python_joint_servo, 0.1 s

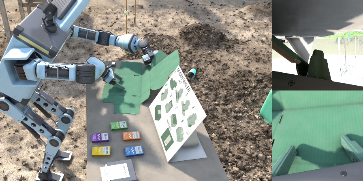R joints 129 12 -115 115 34 -70 105, 526 32 818, 71 23 -66, 30 -95 0, 96. L joints 92 32 -51 62 115 -45 103, 738 160 865, 49 -81 -33, 87 43 25, 0. Torso joints 324. Base. Camera 817 -1610 1948, -10 81 -58, 99 13 1
right.servo_j([2.253, 0.211, -2.002, 1.999, 0.593, -1.226, 1.830])
right.gripper.move(0.096)
left.servo_j([1.600, 0.561, -0.897, 1.087, 2.000, -0.789, 1.792])
left.gripper.move(0.000)
torso.move(0.324)
base.move(0.000, 0.000, 0.000)

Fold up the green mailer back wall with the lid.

right.servo_j([2.235, 0.206, -2.017, 1.974, 0.616, -1.201, 1.815])
left.servo_j([1.593, 0.547, -0.828, 1.061, 2.063, -0.966, 1.532])
